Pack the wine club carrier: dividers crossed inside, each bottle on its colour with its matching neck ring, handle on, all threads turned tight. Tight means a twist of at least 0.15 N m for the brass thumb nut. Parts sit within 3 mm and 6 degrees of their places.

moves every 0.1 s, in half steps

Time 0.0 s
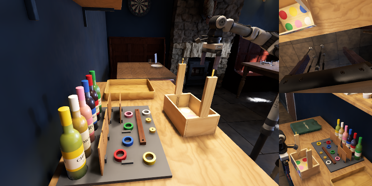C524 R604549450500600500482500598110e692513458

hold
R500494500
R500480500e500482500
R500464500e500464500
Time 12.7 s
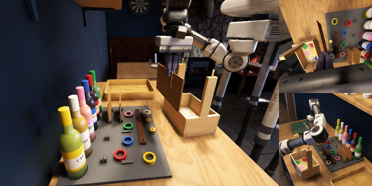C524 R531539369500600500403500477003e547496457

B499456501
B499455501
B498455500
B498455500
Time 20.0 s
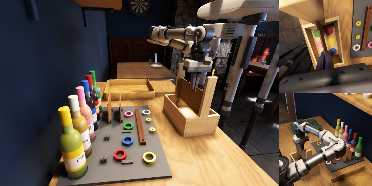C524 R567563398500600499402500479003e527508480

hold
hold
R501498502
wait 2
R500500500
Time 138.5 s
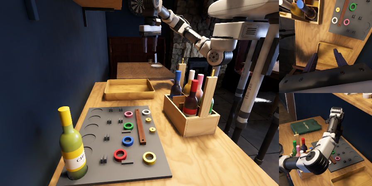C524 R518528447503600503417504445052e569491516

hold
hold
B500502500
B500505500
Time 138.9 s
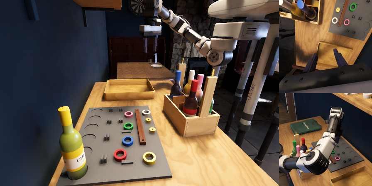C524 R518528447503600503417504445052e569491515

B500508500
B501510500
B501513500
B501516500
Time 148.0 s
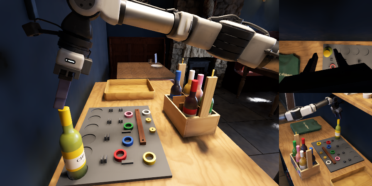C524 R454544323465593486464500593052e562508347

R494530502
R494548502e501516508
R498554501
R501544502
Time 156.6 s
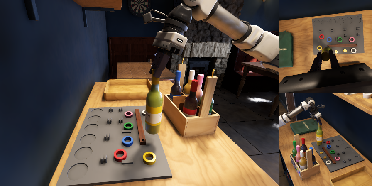C524 R515534356464593490472500596025e617520356

R546460581501504502500e529480505
R550458586501504502500e527476503
R553456589500504500500e525474500
R554456587500504500500e516472498
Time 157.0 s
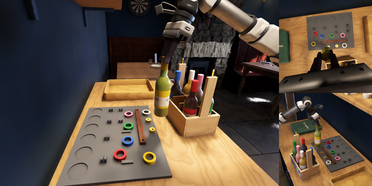C524 R524528372464593491474500597025e622516357

R560462585501504502500e523476500
R567468580501504502500e528480501
R579476574500506500500e539488503
R585484561e546494505
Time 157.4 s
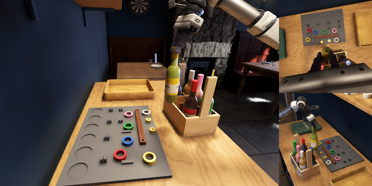C524 R539521391464593492477500597025e628512357

R583492549e553502507
R574496535500502500500e551506505
R554498521e539506503
R534498511e525504500
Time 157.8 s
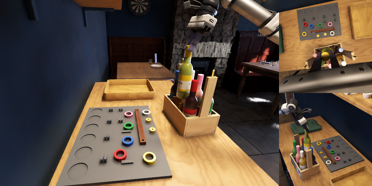C524 R554520400464593493479500598025e638513358

R516496503e513502500
Re504500499
hold
R500496500
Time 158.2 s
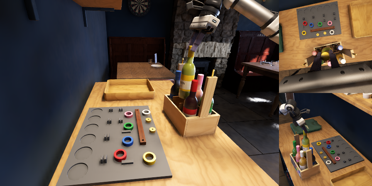C524 R556521400464593493479500598025e640514358

hold
hold
R498490501
R494484500
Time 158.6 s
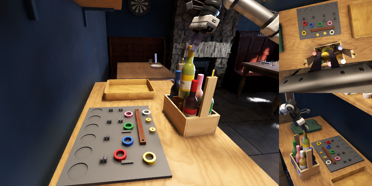C524 R556520400464593492479500598025e639513358

R491482499
R493486498
hold
R499494498
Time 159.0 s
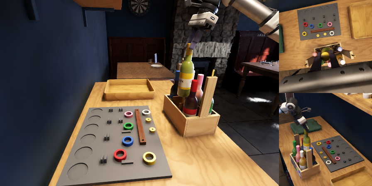C524 R554518400464593493479500598025e637512358

hold
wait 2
R502512499498500501500
R502530499
R502552499498500501500e524534508
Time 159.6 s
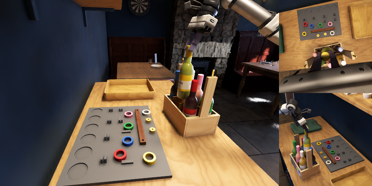C524 R554522400463593492479500598025e638514358

R502564499e525542510
R502572499e524546508
R501574497e521550505
R501572497e522548503
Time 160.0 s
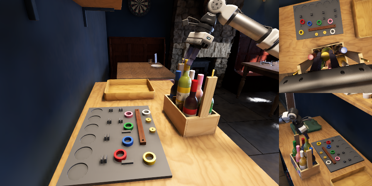C524 R554537400463593492479500598025e643524360

R502566499e518542502
R502548499
R501532497
R502512499
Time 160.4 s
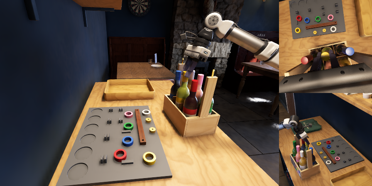C524 R554548400463593492479501598025e646532361

hold
R502494499
hold
hold
hold
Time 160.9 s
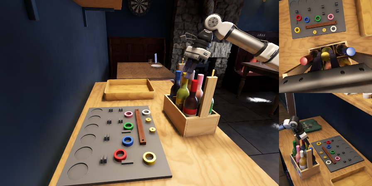C524 R554550400463593492479501598025e646532361

hold
R503502501
R501510504
R501512504
R503508501
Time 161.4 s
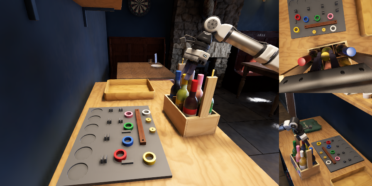C524 R554552400463593492479501598025e646533361

R502504499
R502504499500500500521
hold
hold
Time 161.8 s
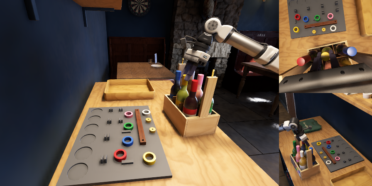C524 R554552400463592492479500598025e647534361

hold
hold
hold
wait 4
R500502500
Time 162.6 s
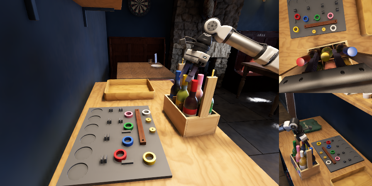C524 R554553400463593492479501598046e646534361

hold
hold
hold
R500480500
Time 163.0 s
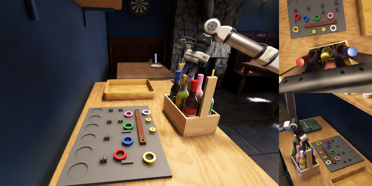C524 R554553400463593492479501598046e646534361

R500462500500500500514e494472500
R498454501e493468498
R497458499e489470500
R490474491499502498500
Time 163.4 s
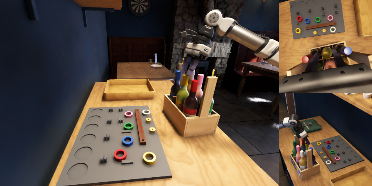C524 R554545400463593492479501598051e645529361

R480492479501504496500
R463512460503508490500
R448522444504512486500
R441532430502516482500e455492499
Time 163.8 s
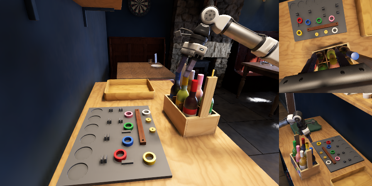C524 R548545394467594494484500599060e640528361

R440536421502518480500e450492497
R447544415503518478500e449496495
R453552410501520478500e451502494
R460560410500520481500e451508494
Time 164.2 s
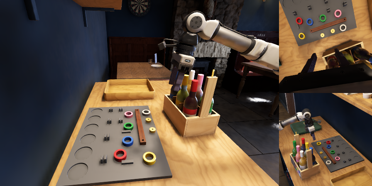C524 R536555375483599499499500600060e630527360

R463564413500520481500
R466568416500518481500
R465572419498518484500
R463576424499518490500e451532488
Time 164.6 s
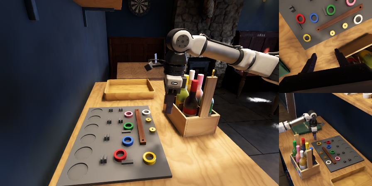C524 R528569357497600501512500599060e619531358

R460578429498520494500e455530486
R457582432499520496500
R455582438499518498500
R457574443500516500500
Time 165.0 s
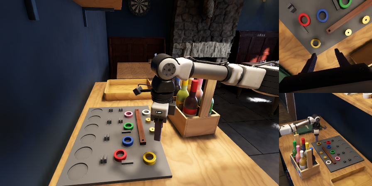C524 R519586343500600500526500596060e608539354

R462564452499514503500
R472546468499510503500e476518487
R481528481500506500500e481508490
R490510491
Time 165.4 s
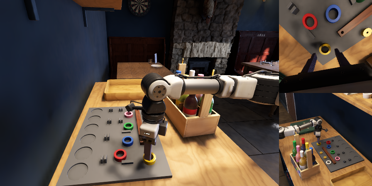C524 R513597335500600500534500594060e602543351

hold
hold
R501500502
hold
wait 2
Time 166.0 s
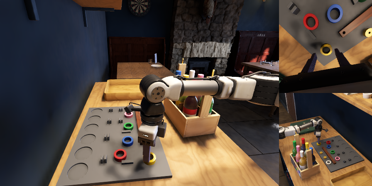C524 R512597335500600500534500594060e602544350

R501510502
R501522504
R499534504
R499536504
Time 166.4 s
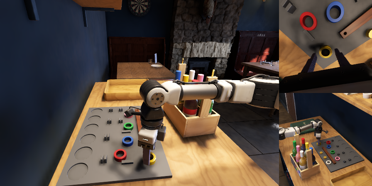C524 R512602336500600500534500594060e602546350

R501530502
R500520500
R500510500
hold
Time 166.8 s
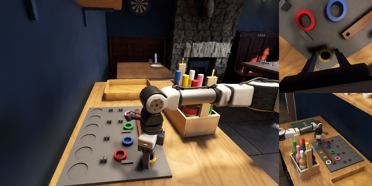C524 R513606336500600500534500594060e602549350

hold
R500498500500500500492
hold
R500500500
R500500500500500500492
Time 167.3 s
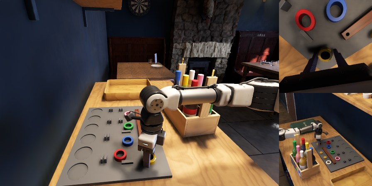C524 R513606336500600500534500594046e602549350

hold
R500500500500500500492
hold
R500500500500500500492
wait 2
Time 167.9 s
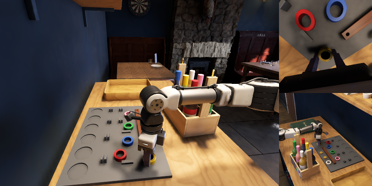C524 R513606336500600500534500594044e602549350

R500484500
R503466503e504480505
R511446513500502500500e512468511
R521432524500504500500e522462515
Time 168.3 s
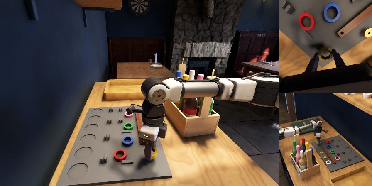C524 R514597338500600500535500594044e603545351

R532420537500504500500
R540416547500504500500
R542416553500506500500
R541418556500508500500e538458516
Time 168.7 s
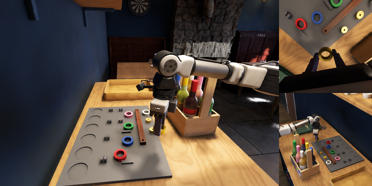C524 R522580348499600500538500592044e611537355

R540422560499508498500
R540422564499506498500e535440509
R538424565500506500500e536432506
R537422568500508500500e535438503
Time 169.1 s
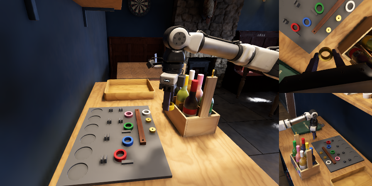C524 R530564361500600500543500590044e619526357

R537426570500508500500e529432498
R536430572500508500500e526438495
R539432575502508499500e520452495
R543436578502508499500e516470497
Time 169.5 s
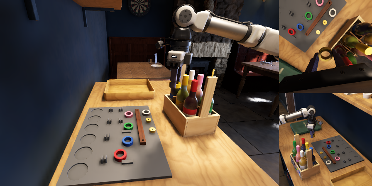C524 R538549376500600500548500588044e624514356

R548448581500508500500e520478497
R554462581500508500500e519482500
R558478579500508500500e523488500
R558492575502508499500e524494502
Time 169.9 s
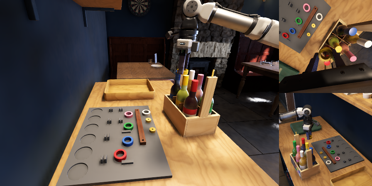C524 R550542393499600500553501585044e628510356

R549502559
R534508541500504500500
R518514521
R507516508
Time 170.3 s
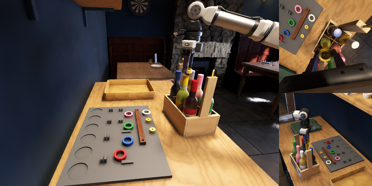C524 R556544401499600500555501584044e631511357

R501510502
hold
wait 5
R500502500
R499506498
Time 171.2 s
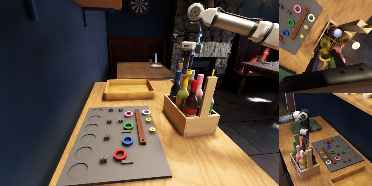C524 R556545401499600500555501584044e632511357

R499510498499500498500
R499510498
R499508498
R500508500
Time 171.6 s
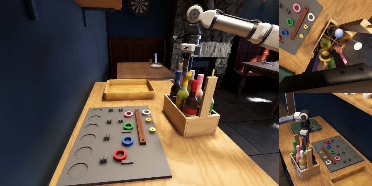C524 R556546400500600499555500584044e632512357

R500506500
R500506500
hold
hold
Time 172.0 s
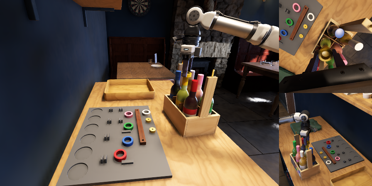C524 R556548400500600499555500584044e632513358

hold
R500516500
R500532500
R500546500
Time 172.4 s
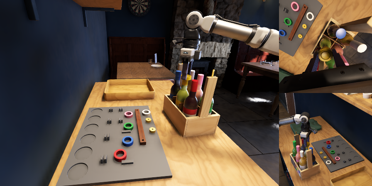C524 R556551400500600499555500584044e633515358

R500550500e513522506
R499554498e512518504
R499548498e510522505
R500538500e508522504
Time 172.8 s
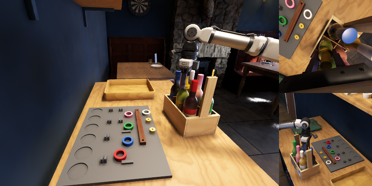C524 R556562400500600499555500584044e635520359

R500522500500500500512e503514503
R500510500e502502499
hold
R500502500
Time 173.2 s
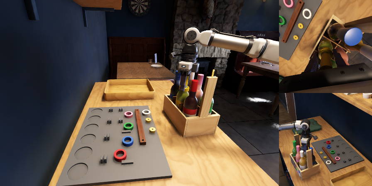C524 R556564400500600500555500583055e635521359

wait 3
R500500500
hold
hold
R500482500
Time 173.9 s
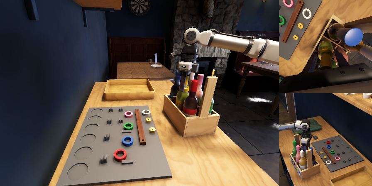C524 R556565400500600500555500584056e635521360

R500464500
R500446500
R500440500
R500440500
